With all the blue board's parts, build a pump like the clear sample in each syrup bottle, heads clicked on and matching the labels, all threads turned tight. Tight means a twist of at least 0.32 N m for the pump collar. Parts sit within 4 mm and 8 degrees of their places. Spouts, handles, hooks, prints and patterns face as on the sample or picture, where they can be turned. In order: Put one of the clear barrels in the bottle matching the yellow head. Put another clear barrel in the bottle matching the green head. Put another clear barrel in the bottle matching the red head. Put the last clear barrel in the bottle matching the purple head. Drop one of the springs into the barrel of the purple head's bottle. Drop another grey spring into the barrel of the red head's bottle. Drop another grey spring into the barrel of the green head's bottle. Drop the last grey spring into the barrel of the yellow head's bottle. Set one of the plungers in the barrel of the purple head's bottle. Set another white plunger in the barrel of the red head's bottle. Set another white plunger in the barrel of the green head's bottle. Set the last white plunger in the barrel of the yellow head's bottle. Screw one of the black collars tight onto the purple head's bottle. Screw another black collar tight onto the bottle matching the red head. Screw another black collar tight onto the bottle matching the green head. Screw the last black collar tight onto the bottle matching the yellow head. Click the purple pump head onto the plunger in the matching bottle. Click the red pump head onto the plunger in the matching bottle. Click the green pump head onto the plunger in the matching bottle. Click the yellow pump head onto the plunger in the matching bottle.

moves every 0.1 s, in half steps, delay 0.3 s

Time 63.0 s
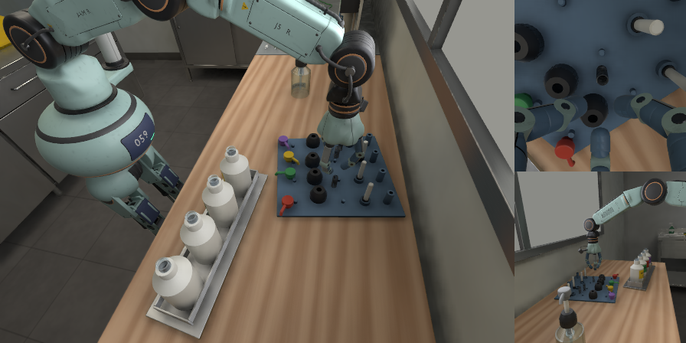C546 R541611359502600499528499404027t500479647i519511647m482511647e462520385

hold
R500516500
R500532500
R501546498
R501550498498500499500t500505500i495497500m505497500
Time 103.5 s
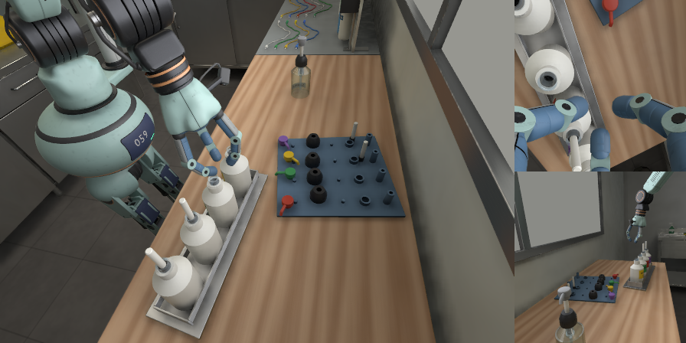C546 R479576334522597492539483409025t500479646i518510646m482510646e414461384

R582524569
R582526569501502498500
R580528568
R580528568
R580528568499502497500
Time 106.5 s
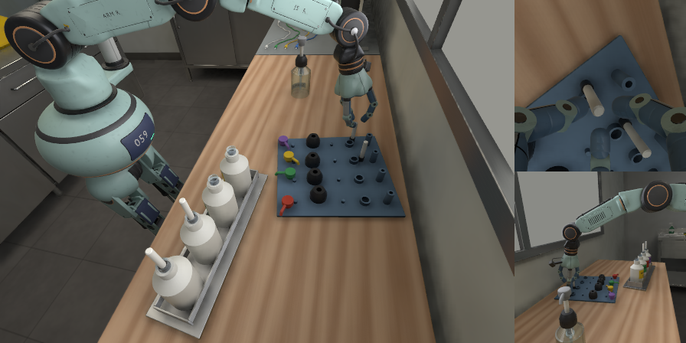C546 R565615403523597489533482407023t500481646i517510646m483510646e467526412

Rt500504500i496498500m503498500
Rt500504500i496497500m503498500
Rt500505500i496497500m504498500
Rt500499500i500499500
Rt500501500i498498499m501500500
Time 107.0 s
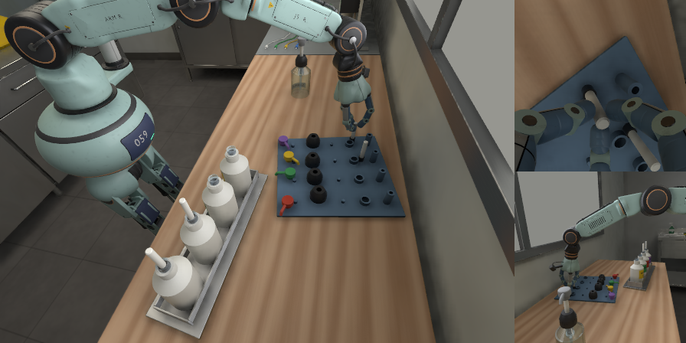C546 R565618403524597489533482407011t500487647i511507647m488507646e468530412

Rt500505497i493496496m504498497
R500498500t500508496i490495494m506496496
R500482500t500506497i492495496m506497497
R498462499i494495497m505497498
R489448494i495496497
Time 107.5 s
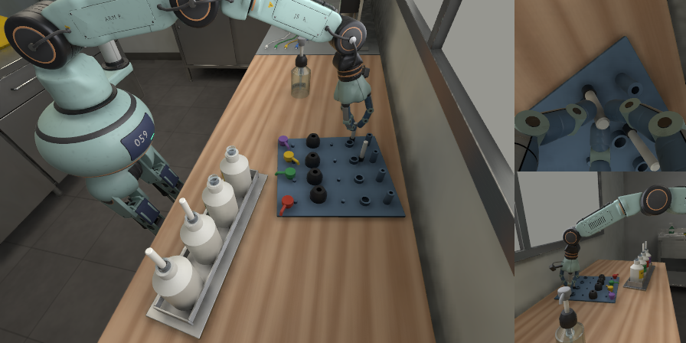C546 R565618403524597489533482407009t500488647i510506647m489506646e468529412

R480440485t500504498
R459440471
R438446459i495496497
R425452453
R418458448
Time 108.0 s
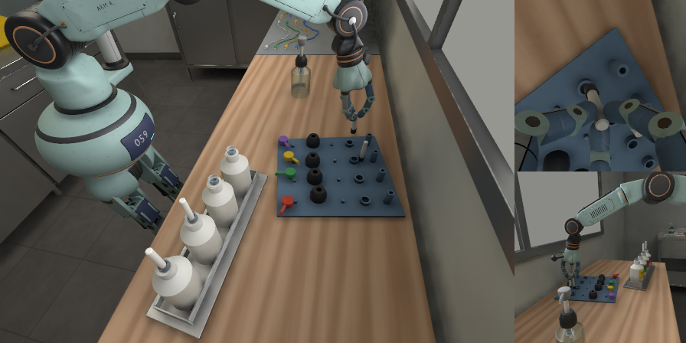C546 R560605400524596489533481407008t500488646i510506647m489506646e464512410

R416464448t500506498i493495497m506497497
R415468445t500506497
R416472443
R417474446i493495496
R415474445
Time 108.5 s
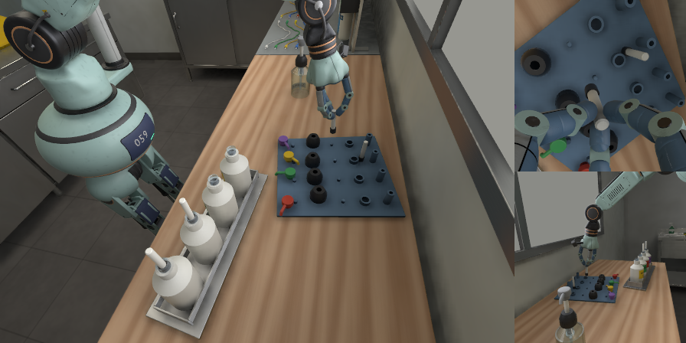C546 R541594387525596489532481407008t500488647i510506647m489506646e453490404

R415476445
R416478443t500505498i495496497m505497497
R418480444t500504498m505498497
R416480443i496497497
R415480445
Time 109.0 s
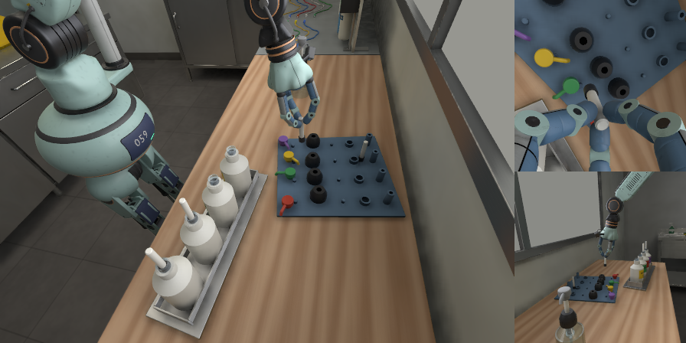C546 R518587372524596489532481407008t500489646i509506647m489506646e438474398

R415482445m504498498
R415482445
R417484446t500505498i494496497m504497498
R415484445t500504498i495496498
R416484443
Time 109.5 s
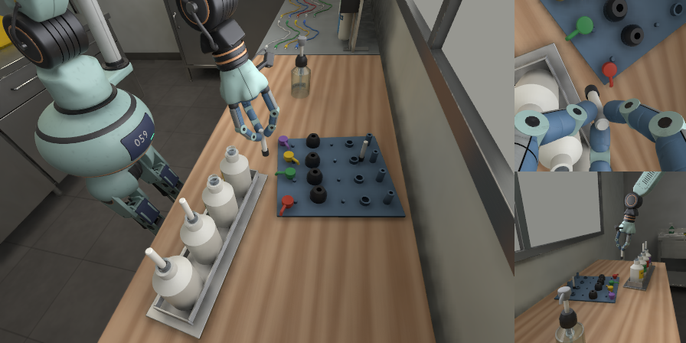C546 R492581356524596489532481407008t500488646i510506647m489506646e420462392

R421486447t500505498
R438490459i494496497m506497498
R459494473t500506497i493495496m506497497
R481498487t500504498i496497497m504498498
hold
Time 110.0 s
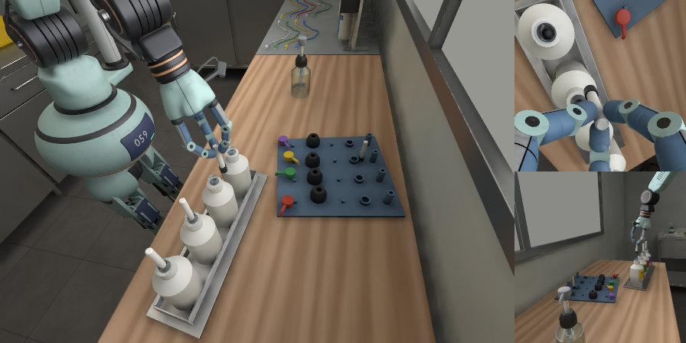C546 R471577342524596489532481407008t500488647i510506647m489506646e408456390

Ri496497498
hold
R500500500501500503500
R502504501504500508500
R504510501506500513500
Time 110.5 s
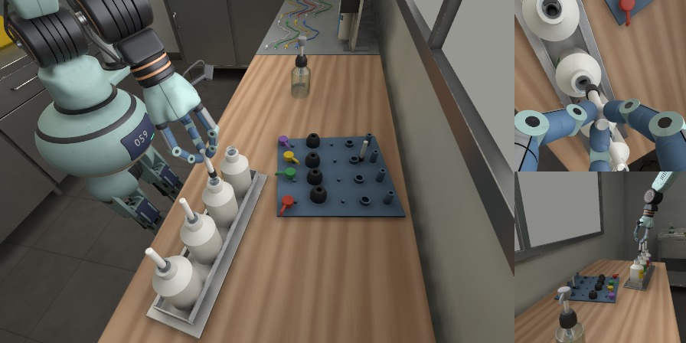C546 R468577340524596489532481407008t500488647i510506647m489506646e407456389

R504514501504500512500
R502516501
R499516502
R498516499
R498518499
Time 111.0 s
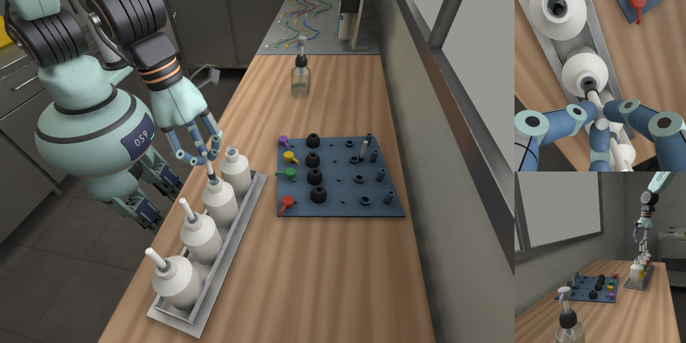C546 R469580340516598492534487407008t500488647i510506647m489506646e411458387

R498520499
R500520500502500501500
R500518500t500505498i494496497m505497497
Ri494495497m506496497
Rt500506498
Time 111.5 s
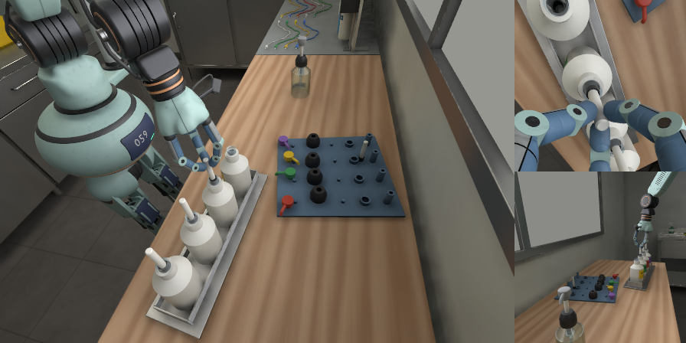C546 R468584340516598492534487407008t500488646i510506647m489506646e412459386

Ri493495496
hold
Rt500504498i495497497m504497498
R501502498t500501499i498499499m502499499
R501500498t500499500i501500500m499501500
Rt500497500i503501500m497502500
R502496501t500495500i505502500m496503500
R502480501t500492500i507504500m494504500
R502462501
R511456506
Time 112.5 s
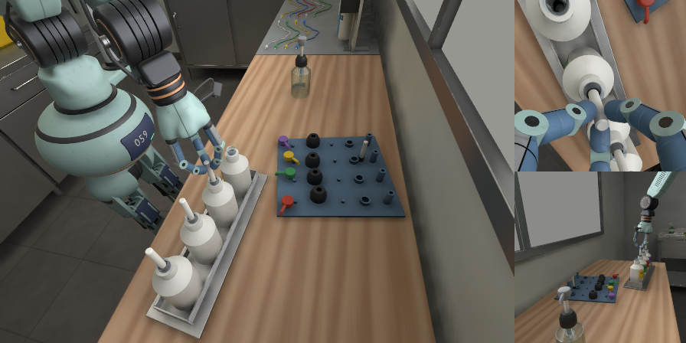C546 R468585340516598493534487407011t500487647i511507647m488507646e413460385

R528460512501498498500
R554474523m500500501
R577488533499498497500
R590504540499498497500
R592516540499496496500
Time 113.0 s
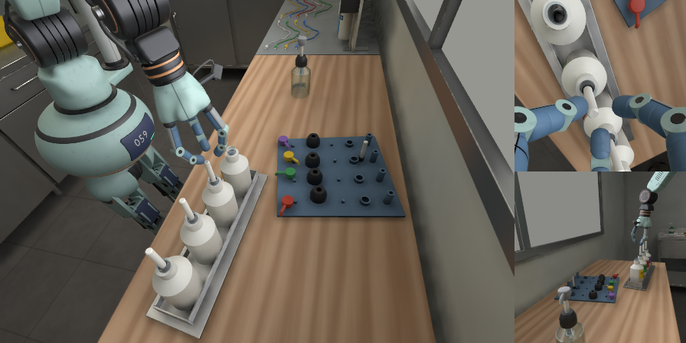C546 R471577342517598493534487407026t500479647i518510647m482511646e411458388

R592522540
R594526541501498496500
R592528540499498496500
R592530540499498496500
R588532539499496496500
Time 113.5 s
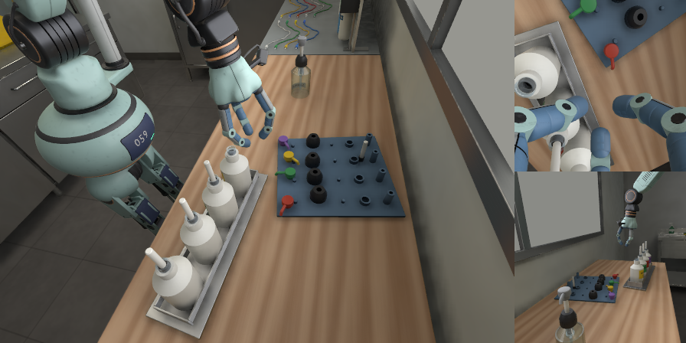C546 R497579353519598493536486408026t500479647i518510647m482510647e426466390

R588534539499496496500
R588534539499498496500
R590536540499498496500
R590538540500498494500
R586538538
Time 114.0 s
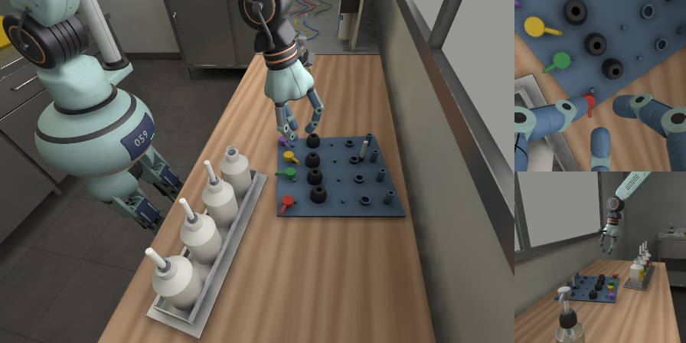C546 R519586363521597493538485409026t500479647i518510647m482510647e439476392

R588538539499496496500
R590538540499496496500
R589538537499498496500
R583538535499498496500
R562530528499498496500
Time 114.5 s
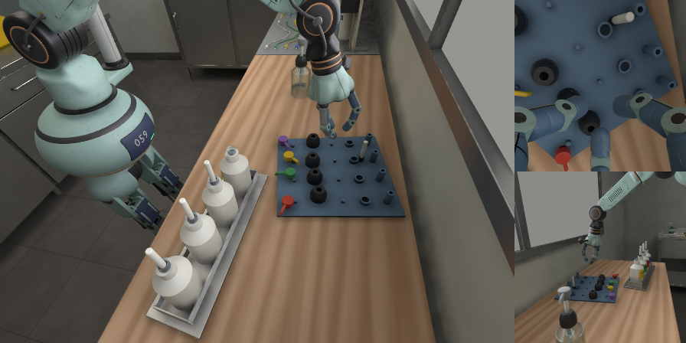C546 R544596374524597493540484410026t500479647i518510647m482510647e454494395

R542520519
R521508507
hold
R500500500501500498500
hold
